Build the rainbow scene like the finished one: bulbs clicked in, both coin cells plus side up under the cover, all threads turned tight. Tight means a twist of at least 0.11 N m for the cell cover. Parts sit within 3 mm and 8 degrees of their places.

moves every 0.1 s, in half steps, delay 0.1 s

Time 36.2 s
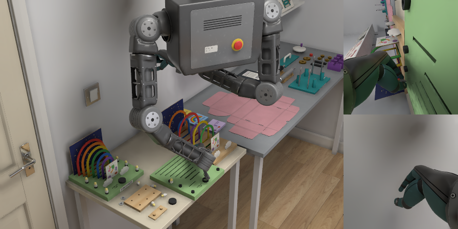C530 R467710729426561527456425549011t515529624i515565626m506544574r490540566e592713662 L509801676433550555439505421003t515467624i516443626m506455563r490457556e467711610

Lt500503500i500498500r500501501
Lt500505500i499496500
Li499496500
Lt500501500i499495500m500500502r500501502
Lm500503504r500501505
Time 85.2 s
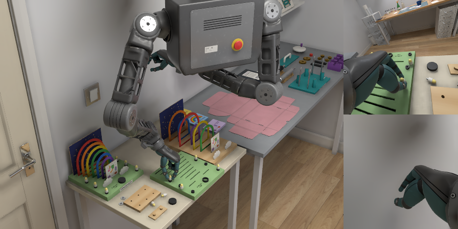C530 R467710729426561527456425549011t515529624i515565626m506544574r490540566e592713662 L487799634496596474401499513003t516467624i517443625m507455563r490458556e447695590

Lt500499500i500501500r500499500
Lt500502500i500499500r500501500
Lt500503500i500497500r500501500
Lt500505500i500493500m500500501r500501501
Lt500505500i499493500m500500504r500501505
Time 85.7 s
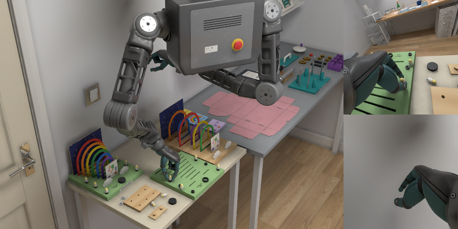C530 R467710729426561527456425549011t515529624i515565626m506544574r490540566e592713662 L487799634496596474401499513006t515469624i516441625m507455563r490458556e447695590

Lt500502500m500501504r500502506
Lm500501507r500502506
L498494499m500500505r500500505
L500476500m499499504r500500504
L504460495m499500502
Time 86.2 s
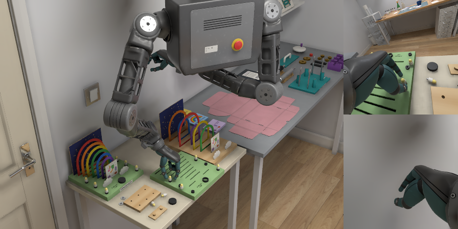C530 R467710729426561527456425549011t515529624i515565626m506544574r490540566e592713662 L487799634496596474401499513013t515473624i515434625m507457570r490460563e447695590

L518460484m500500502
L535470469m500500502
L552486458m500500502
L553502453
L541520466m500500501e527498489
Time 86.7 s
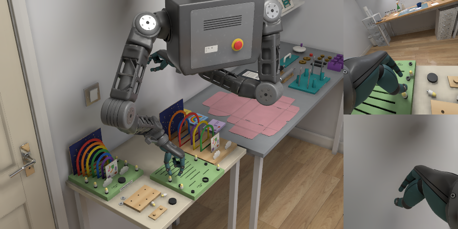C530 R467710729426561527456425549011t515529624i515565626m506544574r490540566e592713662 L494791629496596474401499513013t515472624i515434625m506456573r490460566e447690584

L522526482e524508499
L509518495
hold
L498502499
hold
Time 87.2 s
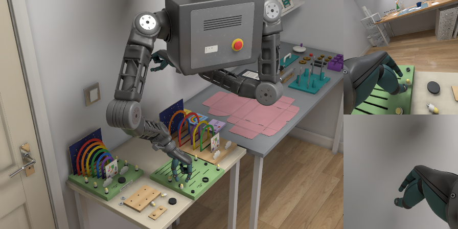C530 R467710729426561527456425549011t515529624i515565626m506544574r490540566e592713662 L500795623496596474401499513013t515472624i515434625m506456574r490460566e451690583

L500504497
L497514487
L495524481
L497524485
L498518493
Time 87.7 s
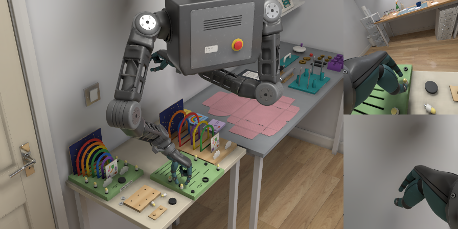C530 R467710729426561527456425549011t515529624i515565626m506544574r490540566e592713662 L499798621496596474401499513013t515472624i515434625m506456574r490460566e451691583

hold
hold
hold
Lt500495500i500505500
hold
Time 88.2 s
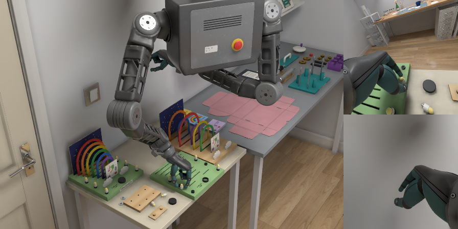C530 R467710729426561527456425549011t515529624i515565626m506544574r490540566e592713662 L499800620496596474401499513012t515472624i515434625m506456574r490460566e451691584

Li500505500
Lt500496500i501506500
Lt500496500
Li501506500
Lt500497499i500504499
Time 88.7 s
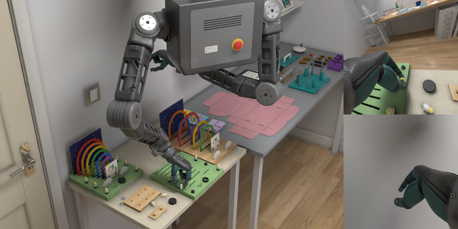C530 R467710729426561527456425549011t515529624i515565626m506544574r490540566e592713662 L499800620496596474401499513003t515467625i516441626m506456574r490460566e451691584

L500502500t500493498i501508497m500500497r500499498
L500498500t500492497i501508496r500500497
L500486500t500489497i501510497m500500497
L499476502500494500500t501490497m500500497r500500497
L497478507500480500500m500500497r500500497
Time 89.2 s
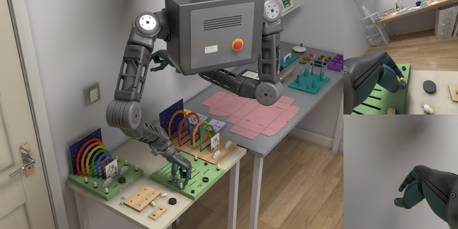C530 R467710729426561527456425549011t515529624i515565626m506544574r490540566e592713662 L499798620496596474401499513002t515466624i516442626m506456571r490460563e451691583

L495488516500464500500m500500497
L494500521500452500500m500500497r500500497e522484479
L492508522500452500500e528488481
L496508512500470500500m500500497r500499497
hold
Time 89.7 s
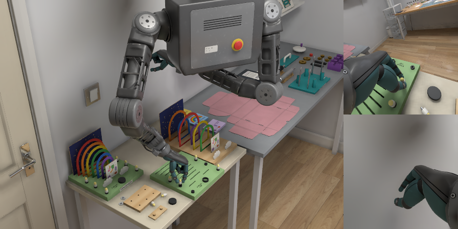C530 R467710729426561527456425549011t515529624i515565626m506544574r490540566e592713662 L498797625505596474402499480002t515466624i516442626m506456567r490460558e454686579

Lm500500497
L500500500m500499498r499499499
hold
L502504501
L503506503m500500499r500499499
L503506503498502499500
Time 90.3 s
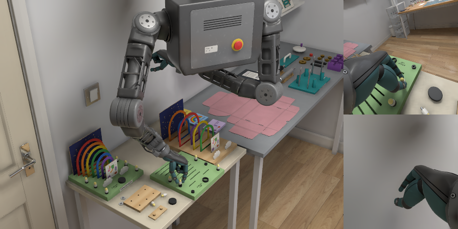C530 R467710729426561527456425549011t515529624i515565626m506544574r490540566e592713662 L498798625505596474402499478003t515466624i516442626m507455563r489458556e454686578

L502504501
L500502500500500500500
L501502498
hold
L500502500
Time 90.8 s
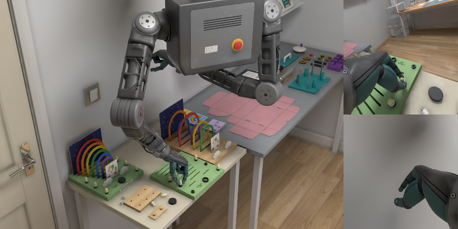C530 R467710729426561527456425549011t515529624i515565626m506544574r490540566e592713662 L498799625505596473402499479003t515466624i516442626m507455563r490457556e455687579

L500502500
L500504500
hold
L500504500
hold
hold
